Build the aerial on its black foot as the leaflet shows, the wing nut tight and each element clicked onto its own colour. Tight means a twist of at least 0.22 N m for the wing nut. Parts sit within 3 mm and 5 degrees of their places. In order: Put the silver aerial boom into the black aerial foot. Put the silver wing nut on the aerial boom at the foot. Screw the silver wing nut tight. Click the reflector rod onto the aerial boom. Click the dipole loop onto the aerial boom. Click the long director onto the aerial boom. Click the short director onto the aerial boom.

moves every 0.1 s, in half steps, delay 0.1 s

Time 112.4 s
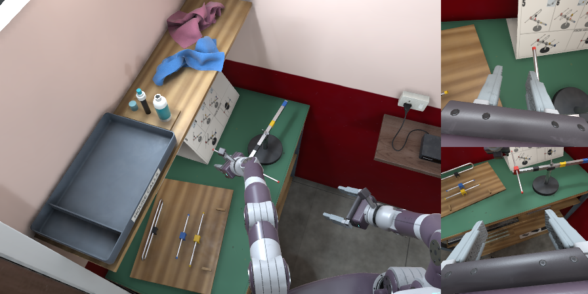C559 R563791362436558551557491582094e599699296 L465826421448568551570499572040e501748334

L382500453504540518500
L384506446498542518500
L389514437493542515500
L394520430488542511500e437546444
Re500498503 L399524425487542507500e431526461
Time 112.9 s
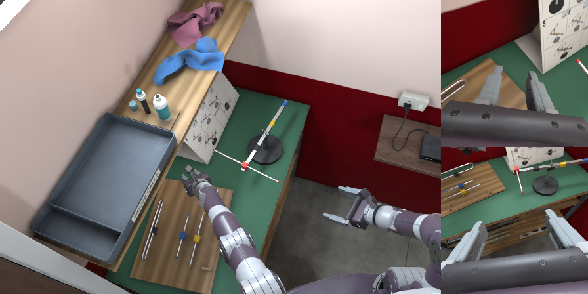C559 R562791361436558551557491582094e599699296 L435827409461561569590510542040e484756316

L404528423484542504500e420508477
L409532421483540500500e411504486
L417542414480540494500
L424546410478536488500
L431550408476534487500
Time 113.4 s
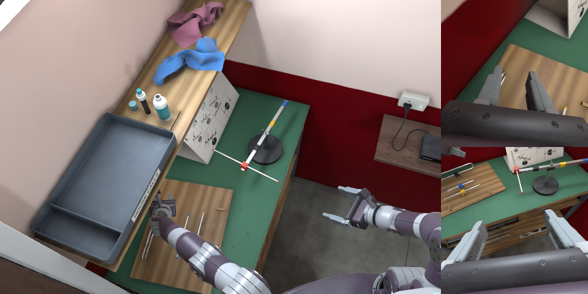C559 R562791362436558551557491582094e599698297 L410836389487571570599515503040e462760309

L445550420479528487500e418540490
L457548433483520488500e431538495
L474542456489512491500e451532498
L486538471494508494500e466530499
L495522486497504497500e482518501
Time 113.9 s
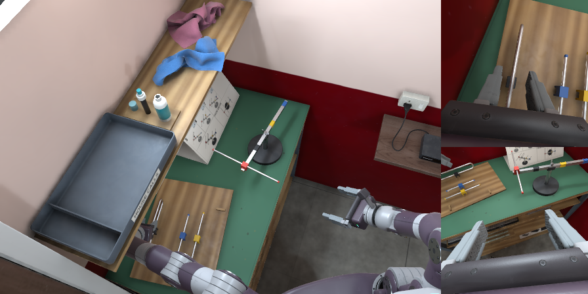C559 R562791361436558551557491582094e599698297 L396849370511581557598501479040e443770307

L500508494
hold
hold
hold
hold
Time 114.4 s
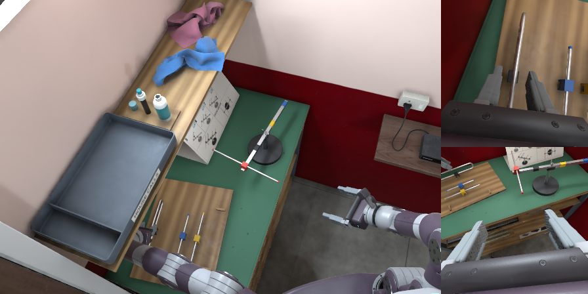C559 R562791361436558551557491582094e599698297 L395852368514582556597500477040e440772307

L503496500
L504494501
hold
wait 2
L506518509
L510538516e497526514
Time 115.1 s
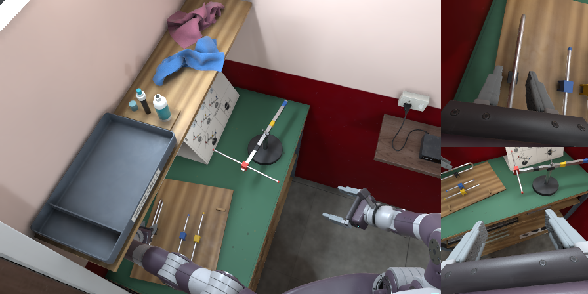C559 R562791361436558551557491581094e599698296 L395852369513582556597500477040e441772307

L510546513500500503500
L506542506500500503500
L503534500
L501528499
L501516499
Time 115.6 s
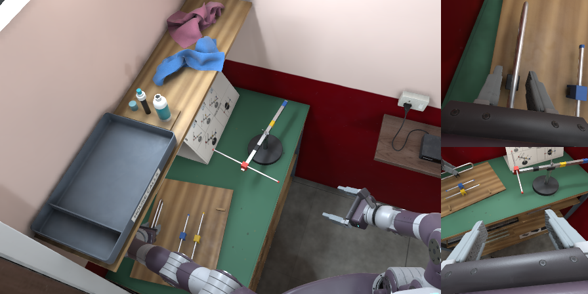C559 R562791362436558551557491582094e599698296 L396863371513582556597500477040e440780309

L501504499
hold
hold
L501496499500500500460
hold
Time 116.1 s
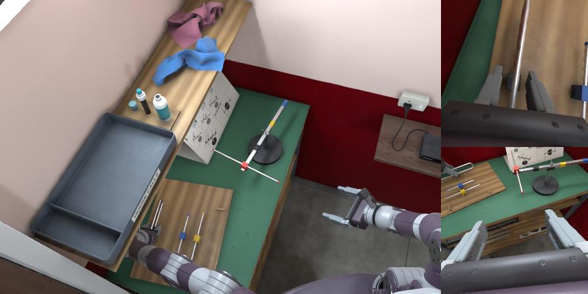C559 R562791361436558551557491581094e599698296 L396865371513582556597500477040e440782309

hold
hold
L504484499
Re500502500 L506462500500498500500e499452504
Re500502500 L511434503500490500500e504416504
Re500502500 L521416499497480497500e518392502
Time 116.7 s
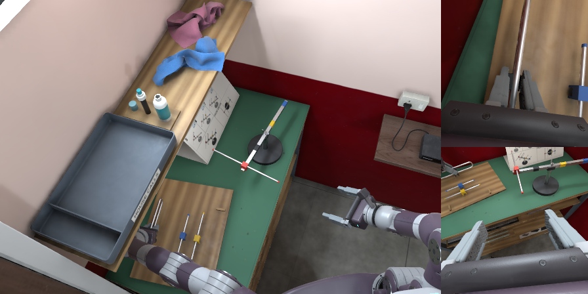C559 R562791362437558551557491581094e599699296 L396863371513582556597500477021e440778309

L534404495496468496500
L548402487494454494500
L560412478494442494500
L563428470492438494500
L560442461492438494500
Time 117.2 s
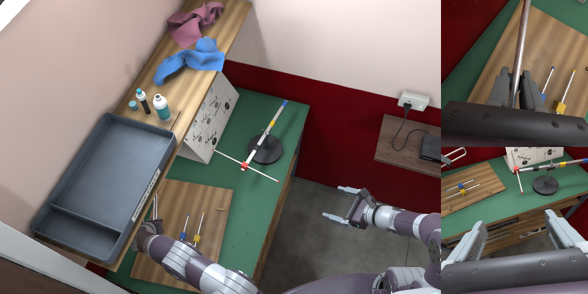C559 R562791362437558551557491581094e599699296 L405839370495583555599498512021e452745308

L557452456492438497500
L559460449492438500500
L563464442493438501500
L573466435494442503500
L585466426496450504500
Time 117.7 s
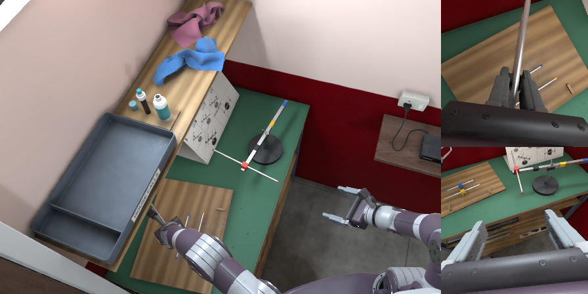C559 R562791361437558551557491581094e599699296 L418828359471586542581499559021e471724304

L592470420500454506500
Re500502500 L591474418501456507500e576460460
L579480424501460504500e557464473
Re500500503 L565486435503466503500e538468482
Re501502501 L548492448504472501500e527476488
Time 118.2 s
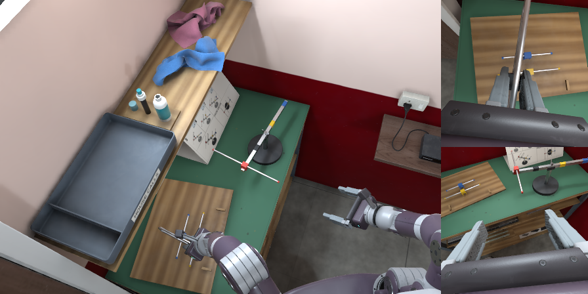C559 R563791361436558551557491581094e599699296 L442819338450583524546502589021e491712294

Re500504497 L537494458504478501500e519482493
L526496472501486501500e513490496
Le506498500
L503500497500498500500
hold
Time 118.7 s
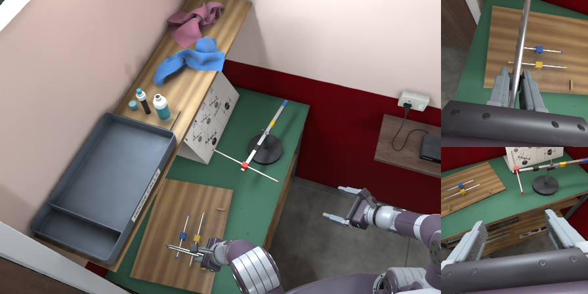C559 R563791361436558551557491581094e599699296 L450817328445582517530500595021e496708291

hold
B503498499
B512494495
B524487490
B537481485
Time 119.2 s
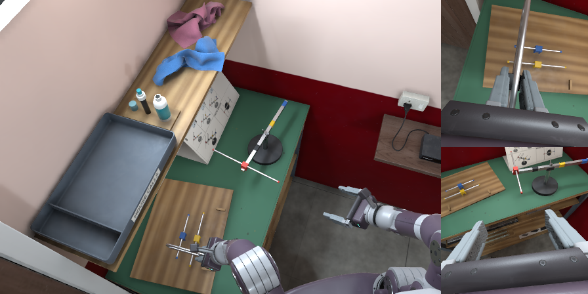C559 R563791362437558551557491581094e599699298 L451817329445582518530500595021e497708294

B546475481
B552472478
B555470477
B553471477
B548473479
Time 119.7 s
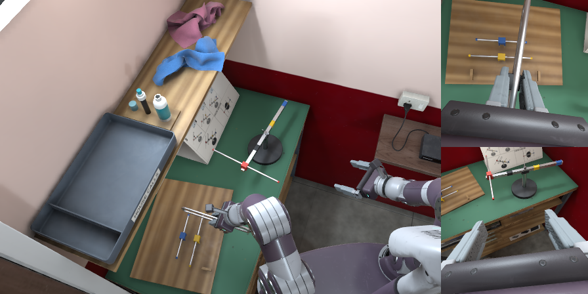C559 R578792389440558556563491577094e609699320 L464818364447582521537500593021e507708323

B540478483
B530484488
B517492493
B509496496
B512496495
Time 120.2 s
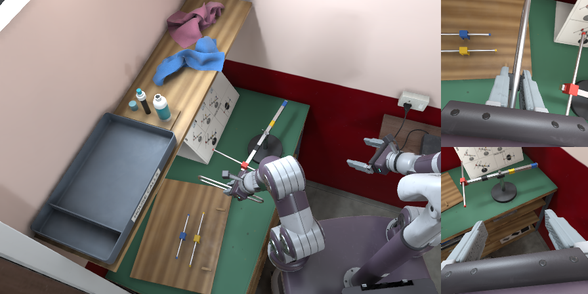C559 R591792407443558559567491574094e618699337 L476818389447582524542501591021e516708346

B525491491
B538486486
B549482482
B556479479
B559478478
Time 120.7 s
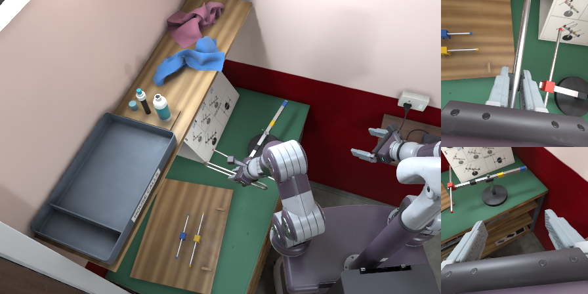C559 R598791421446558561570491571094e623699351 L482818407449582526546500589021e521708364

B557478478
B551480480
B543484484
B532488488
B519493493
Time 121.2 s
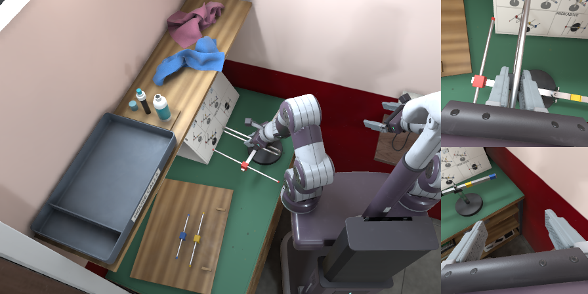C559 R615792448450558565575491566094e634699375 L499818443451582530552501585021e534708395

hold
hold
hold
hold
hold
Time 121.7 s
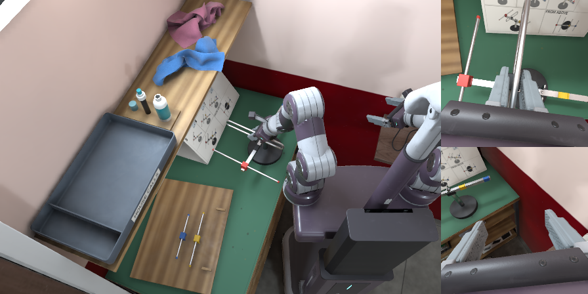C559 R618791451451558566576491565094e636699379 L501817447451582531553500585021e536708400

hold
hold
hold
L514500483
L529504472e513496493
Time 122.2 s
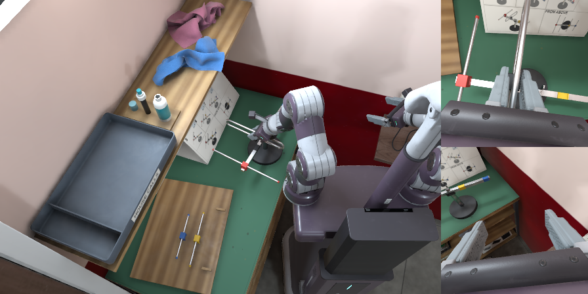C559 R618791452451558565576491565094e636699379 L501818448451582530553500585021e536708400

L539522465e513502510
L540542467e512518527
L529550475
L516542485
L509524492
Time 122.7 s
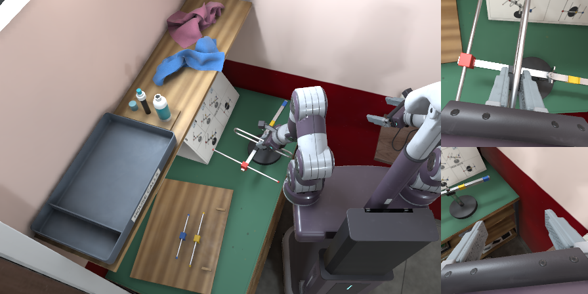C559 R618791452451558565576491565094e636699379 L509824441451581531553500585021e539711403

hold
hold
hold
hold
L499500499500498500500
L497500500
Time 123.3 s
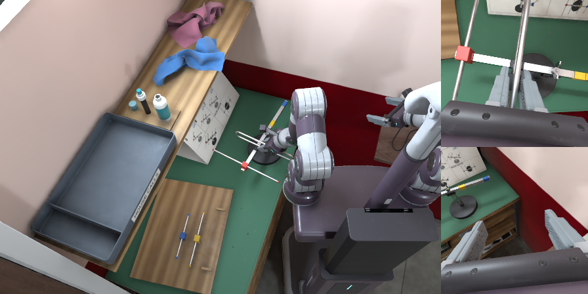C559 R618791452451558565576491565094e636699379 L511828440451582531553500585021e540714405

hold
L500500500
hold
hold
L487500510
L474502522500502500500
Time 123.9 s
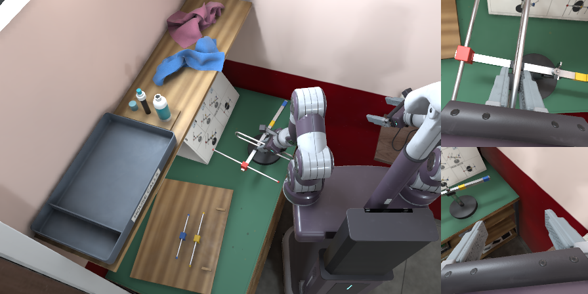C559 R618791452451558565576491565094e636699379 L510828440451582530553500585021e540714405

L470502526
L474502522500502503500
L483506514
L490512507
L496508504
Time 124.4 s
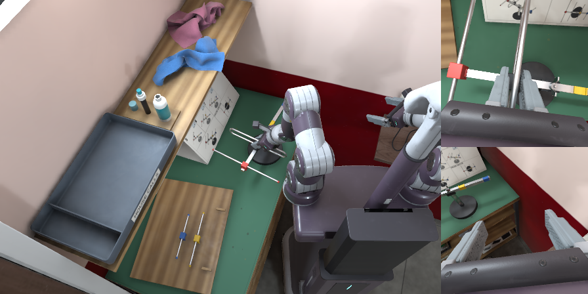C559 R618791452451558565576491565094e636699379 L504830445451582530553501584021e536716408

hold
hold
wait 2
L501500499
L501504499
L500506500
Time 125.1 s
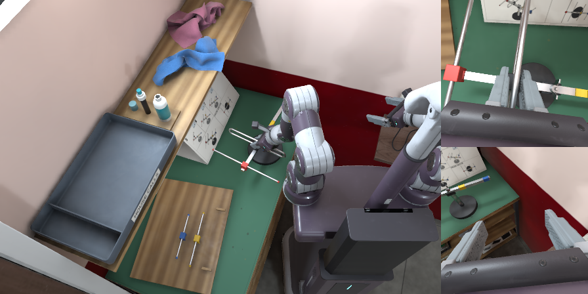C559 R618791452451558565576491565094e636699379 L504831446451581531554501584021e536717409

L500510500
L501510499
L501510499
L500510500
L499510499
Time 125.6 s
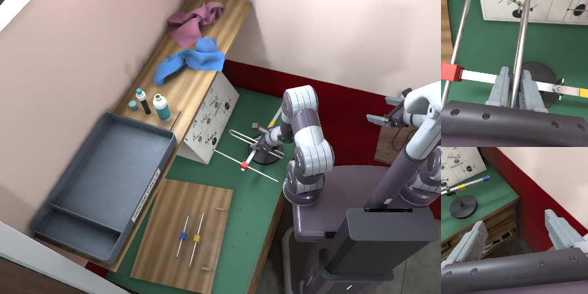C559 R618791452451558565576491565094e636699379 L504833446451581531554501584021e535719411

L500512497
hold
hold
hold
L500504500
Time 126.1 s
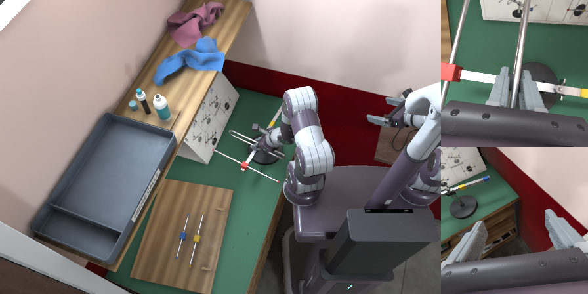C559 R618791451451558566576491565094e636699380 L504834446450581531554500584021e535720411

L501496499
hold
hold
hold
L501496499500500500519
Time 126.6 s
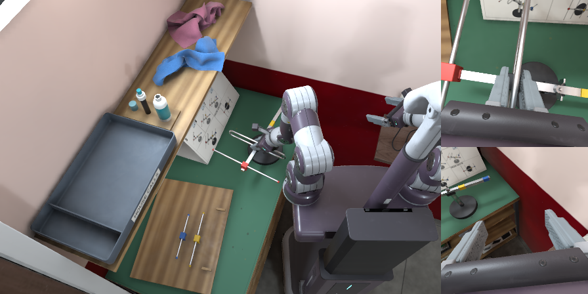C559 R618791452451558565576491565094e636699379 L504834446451581531554501584021e535720411

hold
L501496499
hold
L497486497500498500500
L494466494
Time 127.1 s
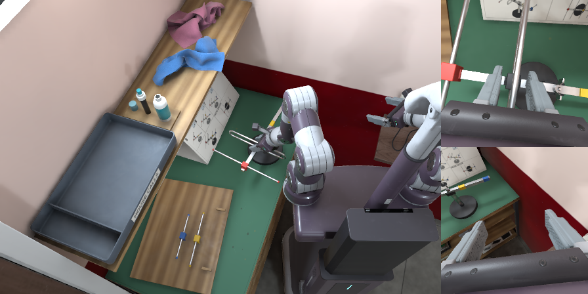C559 R618791452451558565576491565094e636699379 L504834446450581531554501584040e535720411

L489440486500492500500
L479420473500484500500
L463412453500472500500
L446416430500458500500
L431430411500444500500
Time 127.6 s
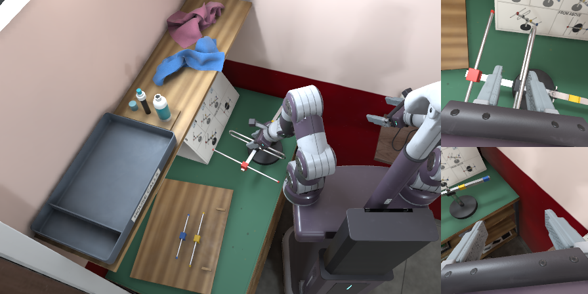C559 R618791452451558565576491565094e636699379 L499818440448581526544500590040e536707400

L423452400499436499500
L417472391497430500500
L417488388499428501500
L417502388497428503500
L418512387497428503500
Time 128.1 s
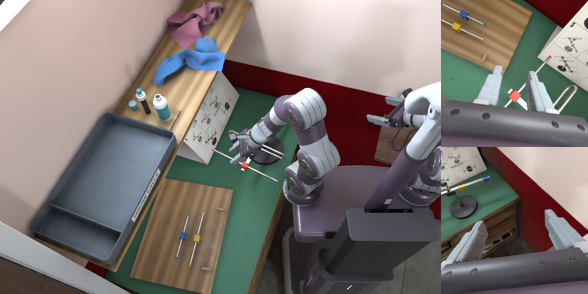C559 R618791452451558565576491565094e636699379 L479807415443582495490499600040e533699390

L423524388499430501500
L425532391499432501500
L428542394499434501500
L431550400499434501500
L435562404499438501500
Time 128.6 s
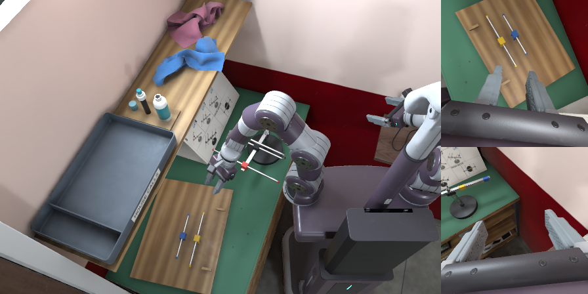C559 R618791452451558565576491565094e636699379 L461813389455583466439500579040e513705393

L438572410499442501500
L446582418497448503500
L453592431497454503500
L466592447499464501500
L479584467499478501500
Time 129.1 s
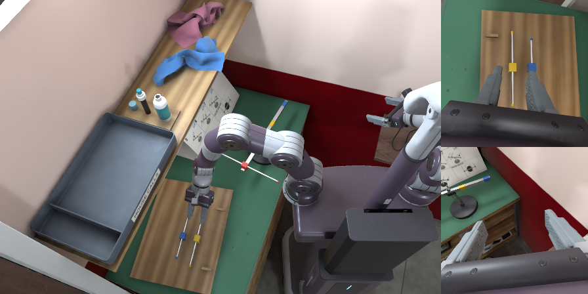C559 R618791452451558565576491565094e636699379 L445832366478582448408500539040e485724390

L490572481500488503500
L496558490500494503500
L499536496
L501516499
hold
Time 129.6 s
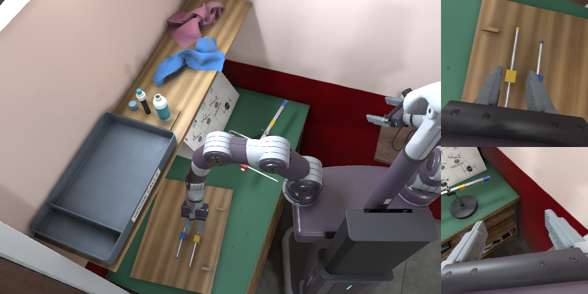C559 R618791452451558565576491565094e637699379 L440851359487582444403500523040e475740388

hold
hold
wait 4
L503516492
L503534483
L503542483
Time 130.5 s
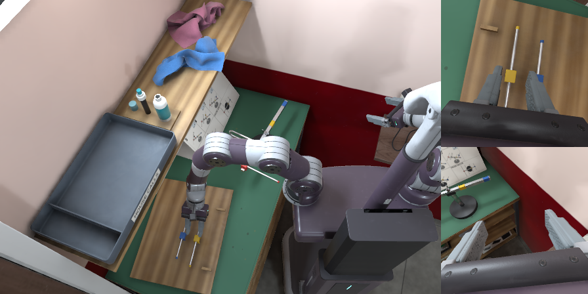C559 R618791452451558565576491565094e636699379 L440853359486582444403500524040e474742388

L503538489
L503532494
L503524500500500500500
L503514500
hold
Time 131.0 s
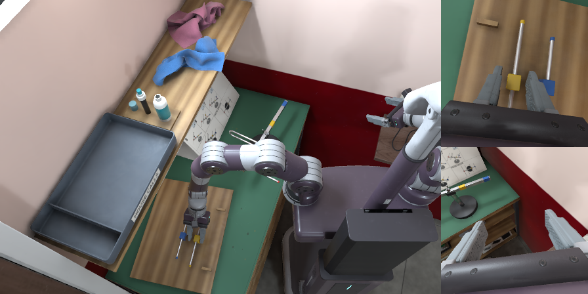C559 R618791452451558565576491565094e636699379 L440863356487582444403500523040e472750386

hold
hold
L501498501500500500460
hold
hold
hold
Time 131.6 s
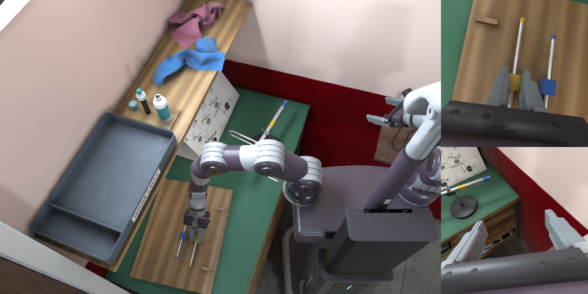C559 R618791452451558565576491565094e636699379 L440864356487582444403500523021e471751386

L503484500
Re501500499 L503462500e503466500
L506436506500504500500
L510414513500508500500
L521398524500512500500
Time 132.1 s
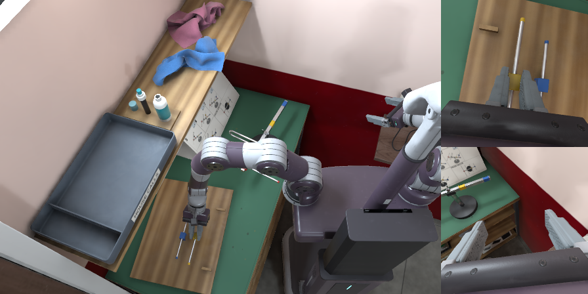C559 R618791452451558565576491565094e636699379 L440857357486582445403500525021e473744386

L532390536500516500500
L542390552499524499500
L550398563499530499500
L560410573500534497500
L564420580500538497500
